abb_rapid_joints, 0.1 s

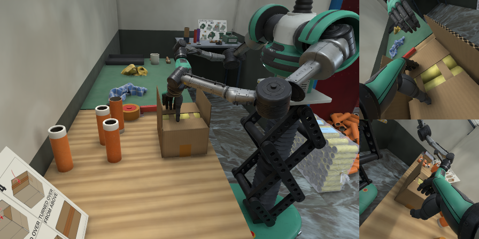R joints 16 43 -7 102 97 -90 -68, 403 -205 192, 1 29 -96, 0 96 29, 58, tips 15 10 125, 21 84 125, 4 83 125, -13 83 122, -27 85 109. L joints 60 26 -67 79 87 -64 -48, 488 -7 140, 0 -1 -100, -2 100 -1, 96, tips 16 9 124, 21 -105 124, 4 -105 125, -13 -107 122, -28 -104 102. Torso joints 350. Base. Camera 641 912 599, -16 -87 -47, -99 17 4
T_ROB_R: MoveAbsJ [16.2,42.6,-7.2,101.5,97.1,-89.6,-68.4], vmax, fine, tool0;
T_ROB_R: g_MoveTo 57.9;
T_ROB_R: Set_thumb [15.3,10.4,124.5];
T_ROB_R: Set_index [21.4,83.6,125.4];
T_ROB_R: Set_middle [3.6,83.2,125.3];
T_ROB_R: Set_ring [-12.7,83.5,121.8];
T_ROB_R: Set_little [-27.2,85.3,109.1];
T_ROB_L: MoveAbsJ [60.2,25.8,-67.1,79.4,87.3,-64.4,-47.5], vmax, fine, tool0;
T_ROB_L: g_MoveTo 96.0;
T_ROB_L: Set_thumb [15.9,9.3,124.0];
T_ROB_L: Set_index [21.0,-105.5,124.3];
T_ROB_L: Set_middle [4.0,-104.9,125.1];
T_ROB_L: Set_ring [-12.7,-106.6,121.8];
T_ROB_L: Set_little [-27.7,-104.2,102.3];
Set_torso [350.1];
Set_base [0.0,0.0,0.0];

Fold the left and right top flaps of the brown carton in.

T_ROB_R: MoveAbsJ [7.6,50.3,-4.1,118.2,94.5,-87.8,-59.0], vmax, fine, tool0;
T_ROB_R: g_MoveTo 58.1;
T_ROB_R: Set_thumb [15.4,10.3,124.5];
T_ROB_R: Set_index [21.6,83.8,125.5];
T_ROB_R: Set_middle [3.7,83.4,125.4];
T_ROB_R: Set_ring [-12.7,83.9,121.8];
T_ROB_R: Set_little [-27.1,85.7,109.1];
T_ROB_L: MoveAbsJ [60.1,25.6,-67.4,79.0,87.2,-64.4,-47.7], vmax, fine, tool0;
T_ROB_L: Set_thumb [14.9,8.3,124.0];
T_ROB_L: Set_index [21.0,-105.5,124.4];
T_ROB_L: Set_middle [4.0,-107.1,125.1];
T_ROB_L: Set_ring [-12.2,-106.4,121.8];
T_ROB_L: Set_little [-27.6,-104.5,102.4];
